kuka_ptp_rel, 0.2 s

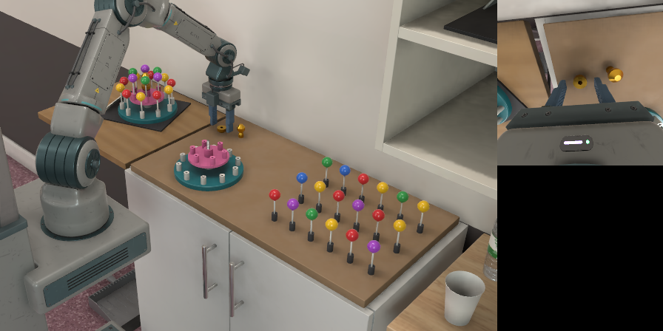R joints -28 44 -28 91 24 51 -9, 616 96 47, 0 0 -100, 2 -100 0, 54. Torso joints 460. Base. Camera -565 -1136 976, 61 58 -53, 69 -72 1

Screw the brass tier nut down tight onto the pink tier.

PTP_REL {A1 0.27, A2 0.68, A3 0.37, A4 0.00, A5 0.26, A6 -0.68, A7 -0.17}
